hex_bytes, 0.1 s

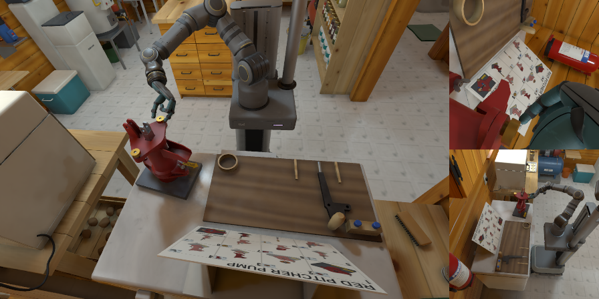R -258 467 534, -35 48 -80, 92 1 -40, 23, tips 13 15 105, 12 64 105, 5 36 62. Base. Camera 722, -7 78 63, 100 9 0

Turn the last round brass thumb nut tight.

80C7F9801710812760B5E800800800800800800800800800800800800
